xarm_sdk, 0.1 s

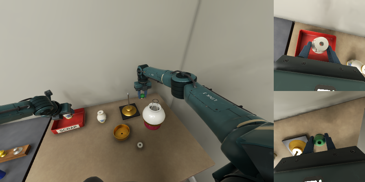R 641 -280 61, -1 0 -100, -6 -100 0, 35. L 630 201 85, 57 -4 -82, -7 -100 0, 53. Base. Camera 111 -32 532, 75 -29 -59, -36 -93 0
right.set_servo_cartesian([640.6, -279.8, 61.5, -179.8, 0.4, -3.2])
right.set_gripper_position(272)
left.set_servo_cartesian([630.4, 200.5, 84.7, 179.7, -35.0, -4.0])
left.set_gripper_position(406)
base.move(0.0, 0.0, 0.0)

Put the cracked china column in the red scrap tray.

right.set_servo_cartesian([640.4, -279.8, 62.0, -179.8, 0.4, -3.2])
right.set_gripper_position(207)
left.set_servo_cartesian([630.4, 200.6, 68.7, 179.7, -35.1, -4.0])
left.set_gripper_position(341)
